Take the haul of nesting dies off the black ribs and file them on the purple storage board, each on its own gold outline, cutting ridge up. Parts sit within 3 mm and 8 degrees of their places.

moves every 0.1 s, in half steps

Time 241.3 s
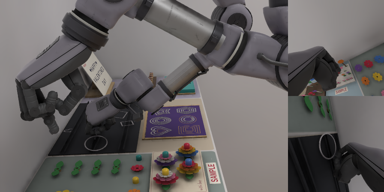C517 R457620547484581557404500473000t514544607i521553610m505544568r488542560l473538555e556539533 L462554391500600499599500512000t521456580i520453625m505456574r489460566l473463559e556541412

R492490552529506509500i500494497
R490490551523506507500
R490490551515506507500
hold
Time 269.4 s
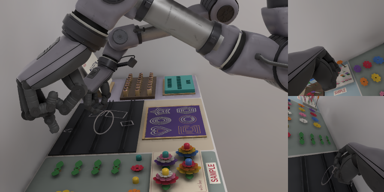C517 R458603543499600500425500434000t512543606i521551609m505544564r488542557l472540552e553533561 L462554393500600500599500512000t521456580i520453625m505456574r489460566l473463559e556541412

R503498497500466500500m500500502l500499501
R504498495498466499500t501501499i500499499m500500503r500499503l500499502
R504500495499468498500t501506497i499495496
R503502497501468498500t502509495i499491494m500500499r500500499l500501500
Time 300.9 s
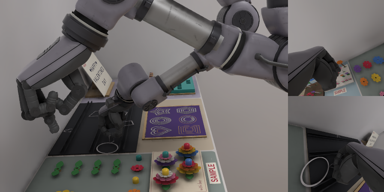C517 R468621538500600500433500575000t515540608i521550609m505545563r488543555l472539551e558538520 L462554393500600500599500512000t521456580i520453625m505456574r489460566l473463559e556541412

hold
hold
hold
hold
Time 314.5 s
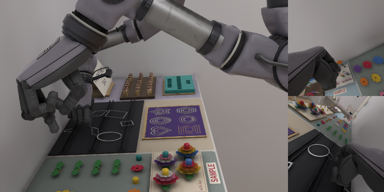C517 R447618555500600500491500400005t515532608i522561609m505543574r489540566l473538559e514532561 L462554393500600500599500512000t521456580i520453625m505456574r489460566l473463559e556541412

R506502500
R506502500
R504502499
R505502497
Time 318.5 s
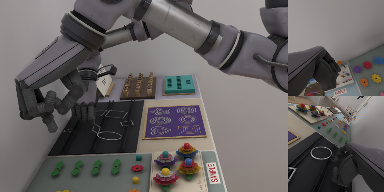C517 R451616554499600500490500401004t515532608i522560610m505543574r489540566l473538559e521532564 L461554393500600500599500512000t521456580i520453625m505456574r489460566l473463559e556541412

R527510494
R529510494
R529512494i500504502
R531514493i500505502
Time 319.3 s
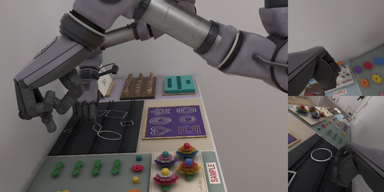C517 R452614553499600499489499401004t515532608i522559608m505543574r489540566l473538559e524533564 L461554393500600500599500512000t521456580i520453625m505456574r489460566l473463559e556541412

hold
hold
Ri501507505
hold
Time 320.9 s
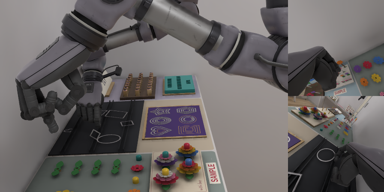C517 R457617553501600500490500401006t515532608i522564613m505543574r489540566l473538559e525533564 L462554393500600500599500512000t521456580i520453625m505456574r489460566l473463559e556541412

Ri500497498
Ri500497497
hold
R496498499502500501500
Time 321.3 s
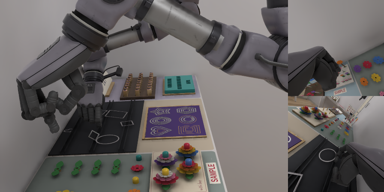C517 R456617553500600500491500400005t515532608i522561610m505543574r489540566l473538559e526533564 L462554393500600500599500512000t521456580i520453625m505456574r489460566l473463559e556541412

R487496500506502502500
R482494499508502500500
R478492495511504499500
R473490494515506500500
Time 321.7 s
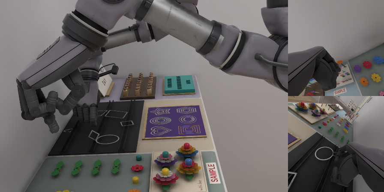C517 R452615552500600507488507401005t515532608i522561610m505543574r489540566l473538559e525534562 L462554393500600500599500512000t521456580i520453625m505456574r489460566l473463559e556541412

R472492487516506501500
R475496478516506501500
R483498474513506500500
R493502475509502499500
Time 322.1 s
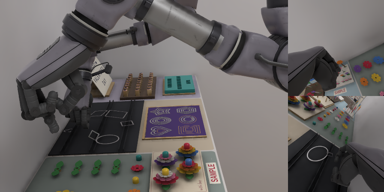C517 R447614548500598518484517403005t515532608i522561610m505543574r489540566l473538559e523536555 L462554393500600500599500512000t521456580i520453625m505456574r489460566l473463559e556541412

R499506477
R505506485502500501500
R508506494
R509506499
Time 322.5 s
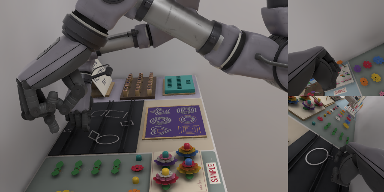C517 R448615545500598519484519403005t515532608i522561610m505543574r489540566l473538559e524537551 L462554393500600500599500512000t521456580i520453625m505456574r489460566l473463559e556541412

R506504500
R508504500
R508504500
R506504500
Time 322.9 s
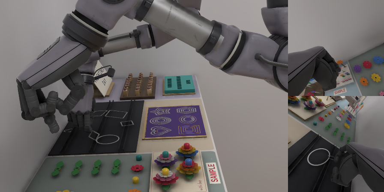C517 R450616545500598519484519403005t515532608i522561610m505543574r489540566l473538559e525538551 L462554393500600500599500512000t521456580i520453625m505456574r489460566l473463559e556541412

R506502500
R506502500
R506502500
hold
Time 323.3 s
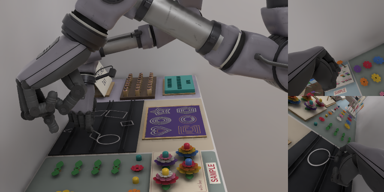C517 R451616545500598519484519403005t515532608i522561609m505543574r489540566l473538559e526538551 L462554393500600500599500512000t521456580i520453625m505456574r489460566l473463559e556541412

hold
hold
hold
hold
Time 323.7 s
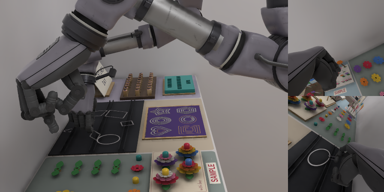C517 R451616545500598519484519403005t515532608i522560609m505543574r489540566l473538559e526538551 L462554393500600500599500512000t521456580i520453625m505456574r489460566l473463559e556541412

hold
hold
hold
hold
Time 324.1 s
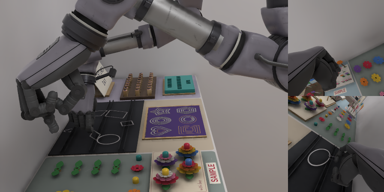C517 R451616545500598519484519403004t515532608i522560609m505543574r489540566l473538559e526538551 L462554393500600500599500512000t521456580i520453625m505456574r489460566l473463559e556541412

hold
Ri500501501
hold
hold
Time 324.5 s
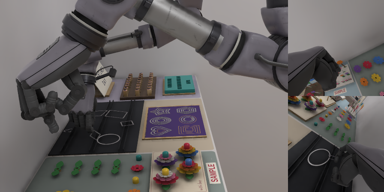C517 R451616545500598519484519403004t515532608i522560609m505543574r489540566l473538559e526538551 L462554393500600500599500512000t521456580i520453625m505456574r489460566l473463559e556541412

hold
hold
hold
hold
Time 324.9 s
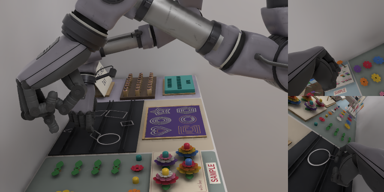C517 R451616545500598519484519403004t515532608i522560609m505543574r489540566l473538559e526538551 L462554393500600500599500512000t521456580i520453625m505456574r489460566l473463559e556541412

hold
Ri500502501
hold
hold
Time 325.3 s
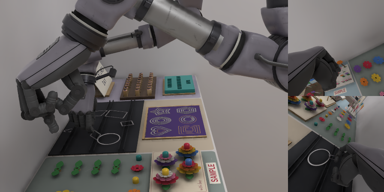C517 R451616545500598519484519403005t515532608i522561610m505543574r489540566l473538559e526538551 L462554393500600500599500512000t521456580i520453625m505456574r489460566l473463559e556541412

hold
Ri500501501
hold
hold
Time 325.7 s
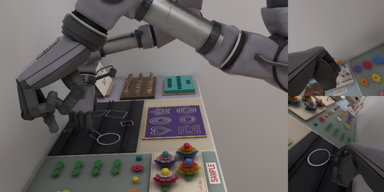C517 R451616545500598519484519403005t515532608i522561610m505543574r489540566l473538559e526538551 L462554393500600500599500512000t521456580i520453625m505456574r489460566l473463559e556541412

hold
hold
hold
Ri500499500
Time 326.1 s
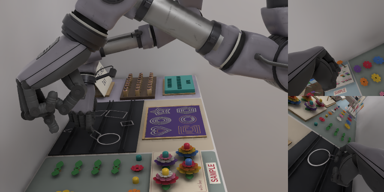C517 R451616545500598519484519403005t515532608i522561610m505543574r489540566l473538559e526538551 L462554393500600500599500512000t521456580i520453625m505456574r489460566l473463559e556541412

Ri500499500
hold
Ri500501500
hold
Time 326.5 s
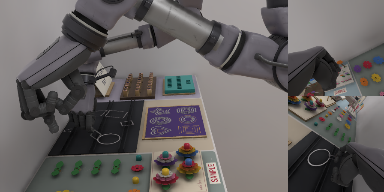C517 R451617545500598519484519403004t515532608i522560610m505543574r489540566l473538559e526538551 L462554393500600500599500512000t521456580i520453625m505456574r489460566l473463559e556541412

hold
hold
hold
hold
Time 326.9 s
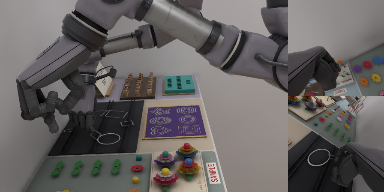C517 R451617545500598519484519403004t515532608i522560609m505543574r489540566l473538559e527538551 L462554393500600500599500512000t521456580i520453625m505456574r489460566l473463559e556541412

hold
hold
hold
hold
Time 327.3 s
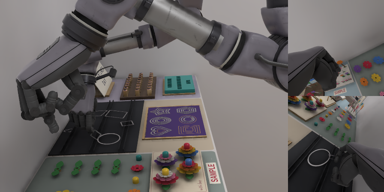C517 R451617545500598519484519403004t515532608i522560609m505543574r489540566l473538559e527538551 L462554393500600500599500512000t521456580i520453625m505456574r489460566l473463559e556541412

hold
hold
hold
Ri500501501
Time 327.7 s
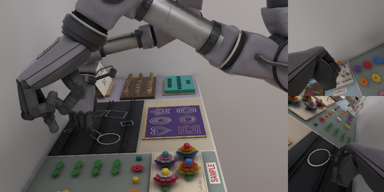C517 R451617545500598519484519403004t515532608i522560609m505543574r489540566l473538559e527538551 L462554393500600500599500512000t521456580i520453625m505456574r489460566l473463559e556541412

hold
hold
hold
Ri500501500
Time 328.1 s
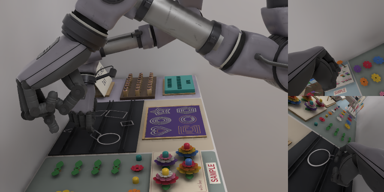C517 R451616545500598519484519403005t515532608i522561610m505543574r489540566l473538559e527538551 L462554393500600500599500512000t521456580i520453625m505456574r489460566l473463559e556541412

hold
hold
hold
hold
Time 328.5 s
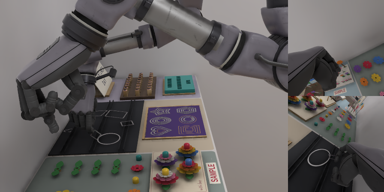C517 R451617545500598519484519403005t515532608i522561609m505543574r489540566l473538559e527538551 L462554393500600500599500512000t521456580i520453625m505456574r489460566l473463559e556541412

hold
hold
hold
hold
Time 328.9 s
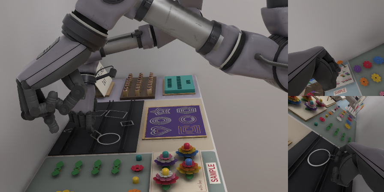C517 R451617545500598519484519403005t515532608i522561609m505543574r489540566l473538559e527538551 L462554393500600500599500512000t521456580i520453625m505456574r489460566l473463559e556541412

hold
Ri500500501
hold
hold
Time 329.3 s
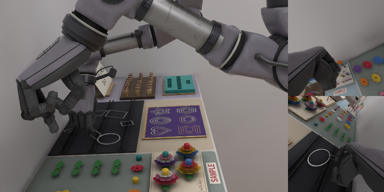C517 R451617545500598519484519403005t515532608i522561610m505543574r489540566l473538559e526538551 L462554393500600500599500512000t521456580i520453625m505456574r489460566l473463559e556541412

R504500499
R506498500
R506500500
R507504498
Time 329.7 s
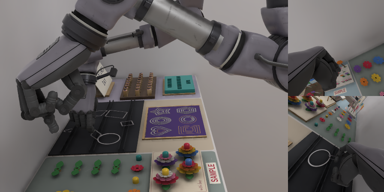C517 R452616545500598519484519403004t515532608i522560610m505543574r489540566l473538559e527538552 L462554393500600500599500512000t521456580i520453625m505456574r489460566l473463559e556541412

R509506499
R511506499i500501500
R513508500
R513510498
